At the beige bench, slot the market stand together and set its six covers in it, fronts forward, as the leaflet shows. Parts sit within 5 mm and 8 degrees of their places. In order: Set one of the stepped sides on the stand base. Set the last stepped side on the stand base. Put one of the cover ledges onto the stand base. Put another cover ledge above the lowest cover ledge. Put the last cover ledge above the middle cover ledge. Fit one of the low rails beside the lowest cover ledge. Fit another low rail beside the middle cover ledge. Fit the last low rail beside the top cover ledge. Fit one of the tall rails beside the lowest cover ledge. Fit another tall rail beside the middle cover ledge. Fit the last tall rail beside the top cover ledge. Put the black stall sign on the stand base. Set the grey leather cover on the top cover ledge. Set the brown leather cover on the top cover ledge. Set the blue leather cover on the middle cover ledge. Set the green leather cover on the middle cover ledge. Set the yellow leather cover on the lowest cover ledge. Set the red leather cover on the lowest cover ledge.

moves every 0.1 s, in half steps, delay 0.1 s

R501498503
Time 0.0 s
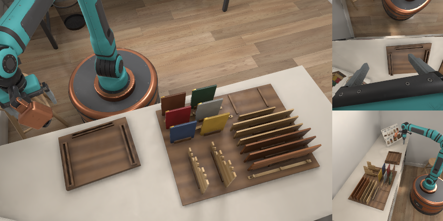C560 R387678354500600500589500546110

B505501500
B518503500
B533505500
B541506500
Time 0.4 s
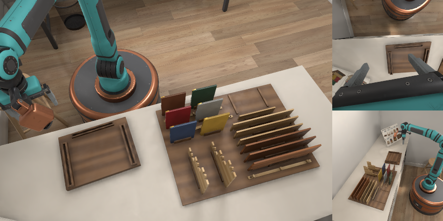C560 R391678349500600500589500546110

R502498501 B538505500
B525503500
hold
hold
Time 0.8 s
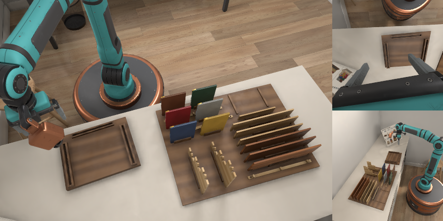C560 R398678339500600501589500546110

hold
hold
hold
hold
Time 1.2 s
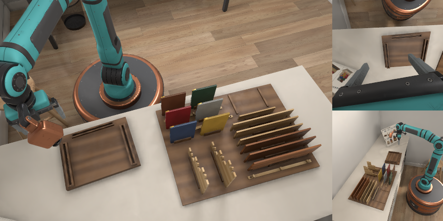C560 R398678339500600500589500546110

hold
R527500498500500500460
R557502493500502500460
R594506486500502500460
R619508483500504500460
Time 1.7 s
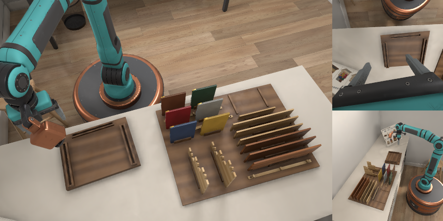C560 R401678339500600500589500546086

R636510479500506500460
R643512478498508499479
R645512479498508499500
R645512479498508499500
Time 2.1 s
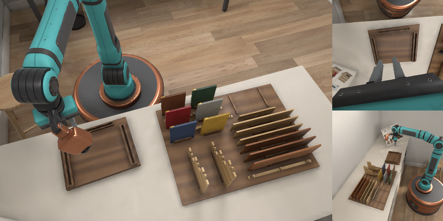C560 R420680335499600501590500543026

R645510479499508497500
R645510477499508497500
R645510477499510497500
R645512477500510500500
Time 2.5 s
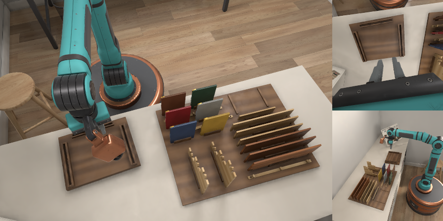C560 R443682332499600500592500539026

R645512479500510500500
R645514479501508498500
R645514479499508497500
R645516477499508497500
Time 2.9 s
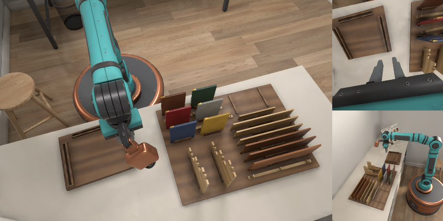C560 R466684328499600500594501534026

R645518477498510499500
R643522476
R643526478499508497500
R641530477499508497500
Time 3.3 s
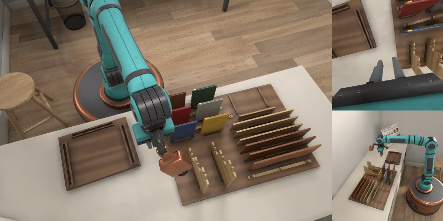C560 R488687324499600500595501530026

R636540478
R629548479500506500500
R601556485
R571554490
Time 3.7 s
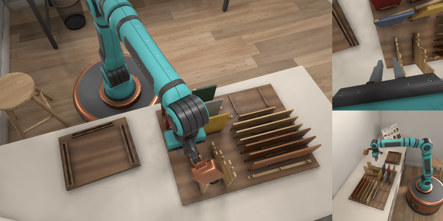C560 R510693320499600500596501526026

R538540496
hold
hold
hold
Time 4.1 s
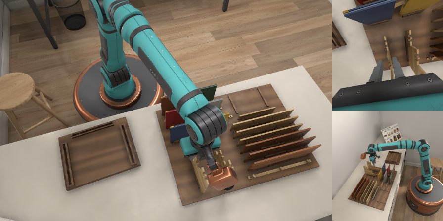C560 R519701319499600500597501525026

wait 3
R499496502
R497494501
hold
hold
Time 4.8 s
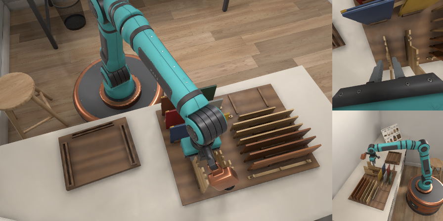C560 R520701319499600500597501525026

hold
hold
R500514500
R501532498501500498500
R501552498
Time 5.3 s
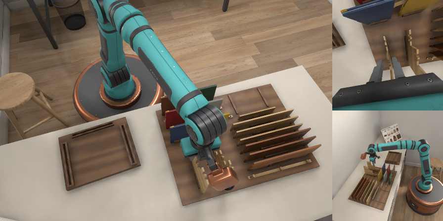C560 R520702319499600500597501525026

R501560498
R500554500
R500540500
R498524499
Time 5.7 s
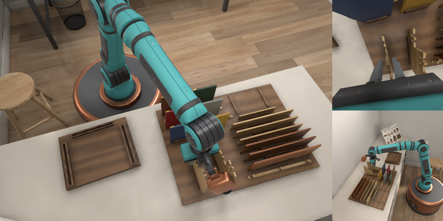C560 R520711318500600500597500525026

R497510501
hold
R499498502
hold
hold
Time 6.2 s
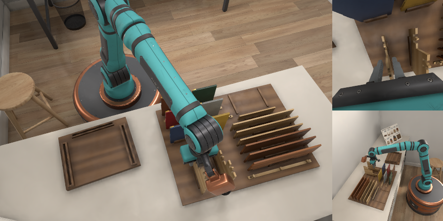C560 R520713318500600500597500525026

R499498502498500499474
hold
hold
hold
R497484501
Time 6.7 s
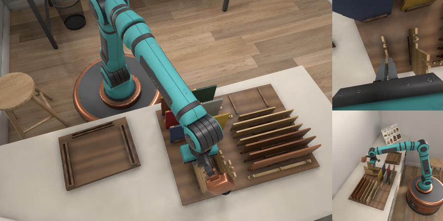C560 R520713318500600499597500525005

R497462501
R497436501
R495414502
R472410504
